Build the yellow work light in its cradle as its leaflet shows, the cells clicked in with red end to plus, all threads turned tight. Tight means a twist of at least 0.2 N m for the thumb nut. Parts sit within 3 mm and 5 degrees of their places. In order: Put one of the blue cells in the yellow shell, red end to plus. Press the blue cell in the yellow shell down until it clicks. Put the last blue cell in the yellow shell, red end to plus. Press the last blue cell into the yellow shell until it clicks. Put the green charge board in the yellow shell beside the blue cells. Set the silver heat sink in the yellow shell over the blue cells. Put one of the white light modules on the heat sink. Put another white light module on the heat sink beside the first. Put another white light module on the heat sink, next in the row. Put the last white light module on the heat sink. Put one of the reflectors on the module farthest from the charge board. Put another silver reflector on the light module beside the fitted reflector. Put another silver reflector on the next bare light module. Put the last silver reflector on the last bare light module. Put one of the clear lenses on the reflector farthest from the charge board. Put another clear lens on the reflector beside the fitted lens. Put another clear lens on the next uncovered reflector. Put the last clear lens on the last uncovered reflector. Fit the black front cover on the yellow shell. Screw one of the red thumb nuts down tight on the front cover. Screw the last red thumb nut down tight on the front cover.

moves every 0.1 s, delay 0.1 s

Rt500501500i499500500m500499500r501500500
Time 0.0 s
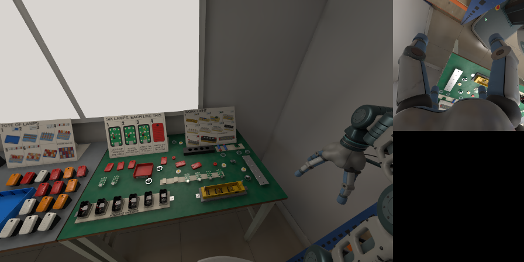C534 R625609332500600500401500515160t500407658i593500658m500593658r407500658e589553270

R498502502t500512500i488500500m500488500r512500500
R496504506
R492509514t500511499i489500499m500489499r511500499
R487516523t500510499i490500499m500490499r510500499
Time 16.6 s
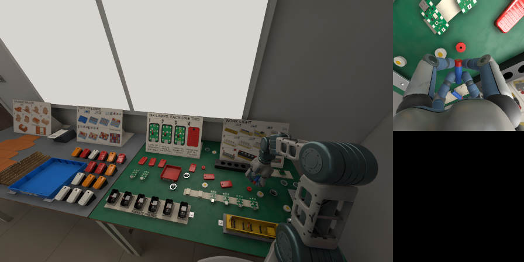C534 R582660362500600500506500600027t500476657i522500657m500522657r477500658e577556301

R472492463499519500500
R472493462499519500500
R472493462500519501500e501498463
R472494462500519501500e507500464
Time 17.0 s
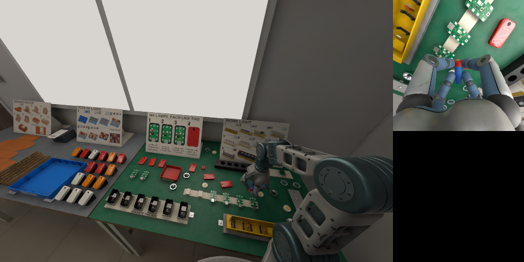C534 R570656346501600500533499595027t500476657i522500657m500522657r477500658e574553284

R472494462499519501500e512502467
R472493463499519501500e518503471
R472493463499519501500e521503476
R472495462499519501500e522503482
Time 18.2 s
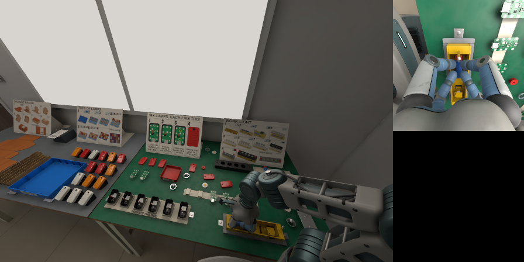C534 R546661313500600500582500558017t500480655i517500655m500516655r484500654e583553269

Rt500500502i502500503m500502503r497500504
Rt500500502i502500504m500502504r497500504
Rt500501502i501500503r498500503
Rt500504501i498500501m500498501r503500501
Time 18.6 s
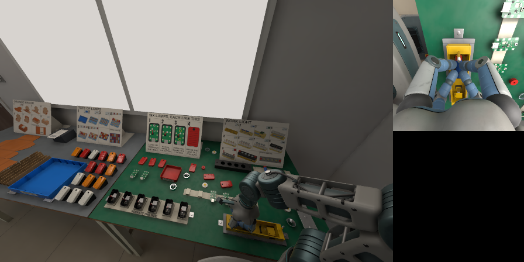C534 R546661313500600500582500558016t500481657i516500656m500515656r484500656e583553269

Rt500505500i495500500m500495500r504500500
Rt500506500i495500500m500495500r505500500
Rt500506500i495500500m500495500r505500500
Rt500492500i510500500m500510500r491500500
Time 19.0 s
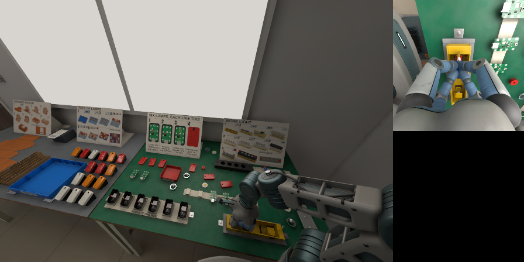C534 R546661313500600500582500558008t500486658i513500657m500512658r487500657e583553269

Rt500483500i519500500m500520500r481500500
Rt500482499m500519499
hold
hold
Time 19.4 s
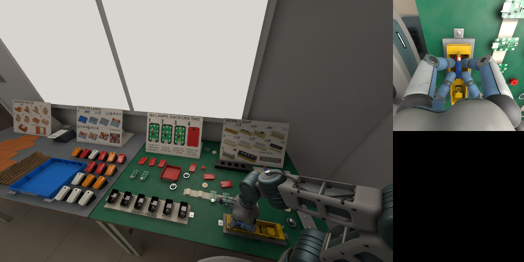C534 R546661313500600500582500558034t500473658i526500658m500527658r474500658e583553269

hold
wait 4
R501500500t500508500i491500499m500492500r509500499
R503499500t500511500i487500499m500489500r513500499
R505498500t500511500i487500500m500489500r513500500
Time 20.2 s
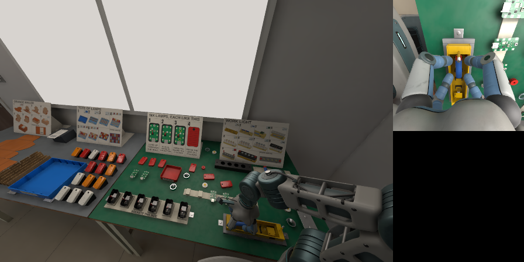C534 R546661313500600500582500558042t500470657i530500658m500531657r470500658e583553269

R505498499t500512500i488500500m500488500r512500500
R505498499t500506500i498500500m500494500r505500500
R506499499t500504499i495500498m500494498r505500498
R506499499t500504500i496500500m500495500r504500500
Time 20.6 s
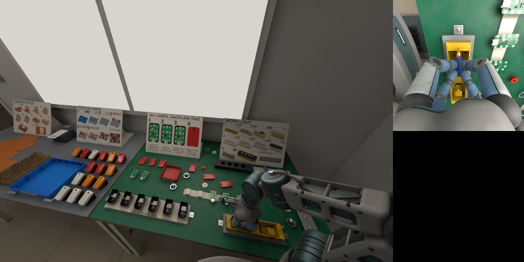C534 R548660312500600500582500558014t500484657i516500658m500517657r484500657e585553267

R506499499t500502499i497500499m500497499r503500499e498499494
R506500499t500504498i494500497m500494497r506500497
R506500498t500501500i499500500m500499500r501500500
R505500499t500503499i495500498m500495498r505500498
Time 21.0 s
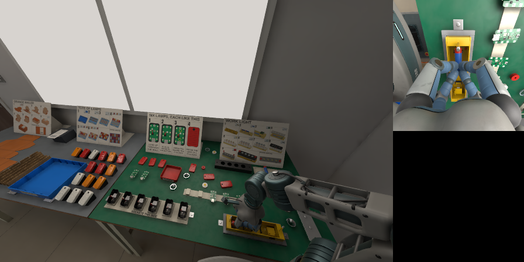C534 R551660312500600500582500558007t500487656i513500656m500513656r488500656e584553265

R504501499t500499501i501500501m500501501r499500501
Rt500501499i497500499m500497499r503500499
R501502501t500499500i501500500m500501500r499500500e496500498
R501503500t500503499i496500498m500496498r504500498e495500499
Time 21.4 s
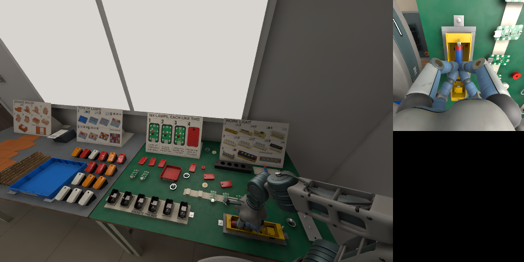C534 R552660312500600500582500558007t500487657i512500657m500513657r488500657e585553264

R500503499t500502500i497500499m500497499r503500499e496500500
R499503501t500504498i494500497m500494497r507500497e497500500
R500503501t500501499i498500499m500498499r503500499
R501503499t500502499i498500499m500498499
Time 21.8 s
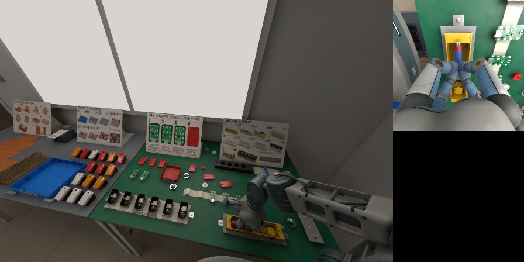C534 R552662312500600500582500558005t500488657i512500656m500512656r489500656e583553264

R500503500i498500499m500498499
R500503500
R500503500
R500504500
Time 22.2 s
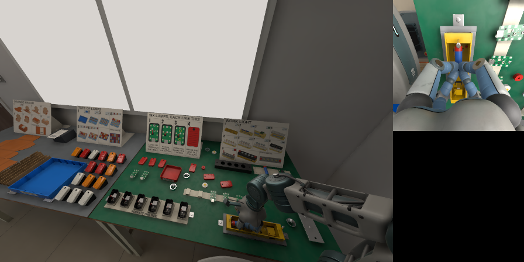C534 R552663312500600500582500558005t500488657i512500656m500512656r489500657e583553264

hold
R500503500
Re496502499
hold
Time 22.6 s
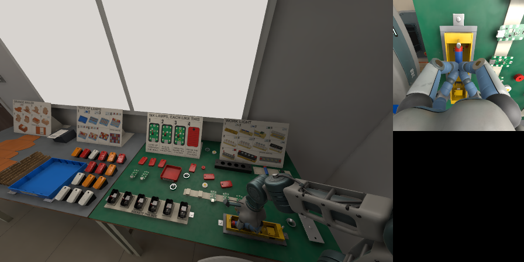C534 R553664312500600500582500558005t500488657i512500656m500512656r489500656e582553265

hold
hold
hold
R499501500
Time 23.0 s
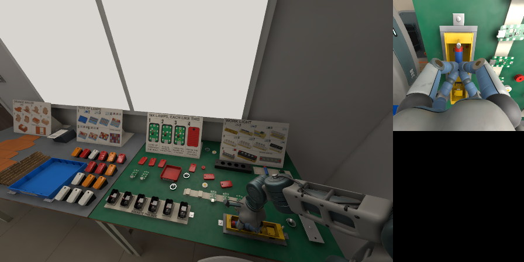C534 R553664312500600500582500558005t500488657i512500656m500512656r489500657e581553264

R497500501
R495499501
R494498501
R495498501
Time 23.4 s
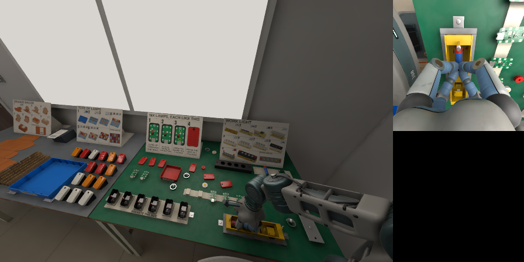C534 R551664312500600500582500558005t500488657i512500656m500512656r489500657e581553265

R495499502
R494500502
R495501501
R496501500
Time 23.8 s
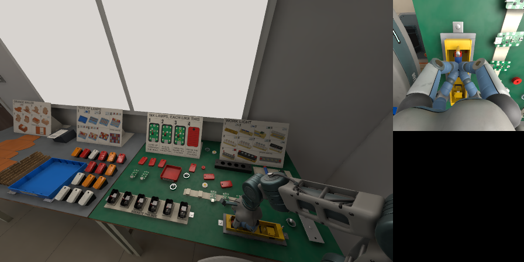C534 R549663312500600500582500558005t500488657i512500656m500512656r489500657e581553266

R497502500
R499503500
R500504500
R500504500
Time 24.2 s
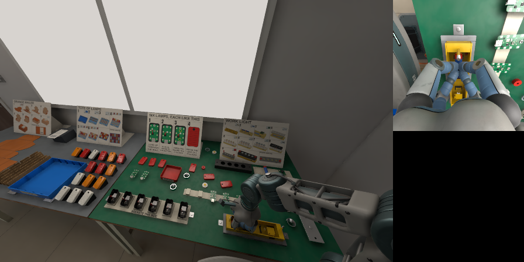C534 R548664312500600500582500558005t500488657i512500656m500512656r489500656e580553267

R500505501
R500505501t500503499i495500498m500495498r505500498
R500505501t500505498i493500497m500493497r507500497
R500505500
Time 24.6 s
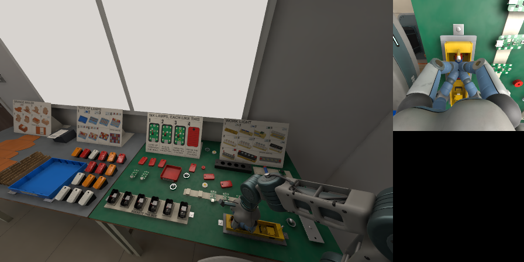C534 R548665313500600500582500558005t500488657i511500656m500512656r489500657e579553268

Rr507500496
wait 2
R500498500t500504498
R501490502500499500500t500498499i501500499m500501499r499500499
R508480510500494500500t500487501i513500501m500512501r487500501
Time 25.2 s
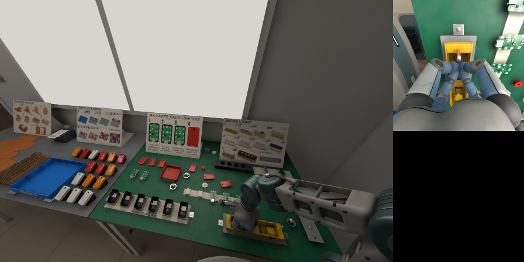C534 R548665312500600500582500558004t500489657i511500656m500511656r490500656e580553267

R517477520500488500500t500481501i520500501m500519501r480500501
R527486532500482500500t500483501m500518501
R533496540500477500500m500511501r488500501
R536502544500475499500
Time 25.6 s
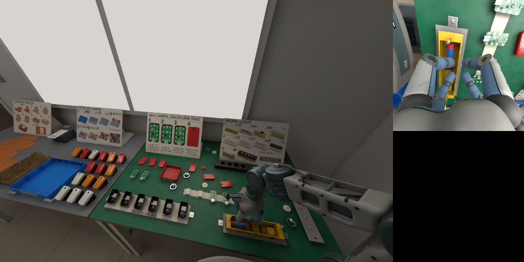C534 R554657321500600500571500570036t500472657i527500657m500527657r474500657e582553266

R536502545500475499500r498500500
R536502545501475499500
R537502544501475500500
R536502544501475500500
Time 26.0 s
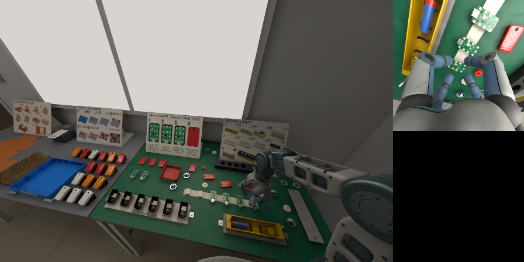C534 R570658339500600499541501591044t500468657i531500657m500531658r469500657e582555279

R536503544501476499500
R536503544501476499500
R536502545501475499500e511519535
R536502545501475499500
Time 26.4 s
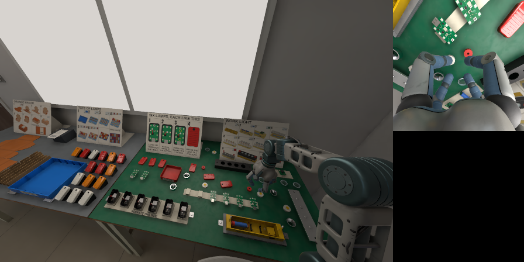C534 R585659358499600499506501600044t500468657i531500657m500531658r469500657e585560294

R536502544501475500500
R535502545501475500500
R535503544501476499500
R533504541501477499500
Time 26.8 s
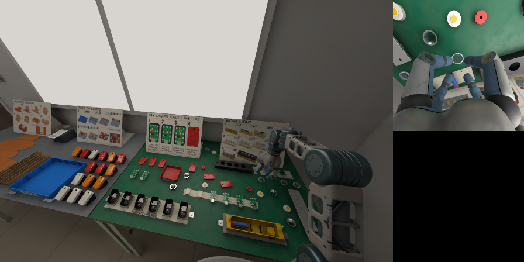C534 R601659377499600499469500595044t500468657i531500657m500531658r469500657e591569310

R528506536501480499500
R517511524501487499500
R507513511501493499500
R501509503
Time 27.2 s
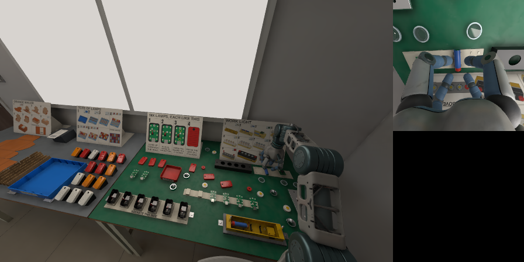C534 R612662391499600499444500583044t500468657i531500657m500531658r469500657e595580324

hold
hold
hold
hold
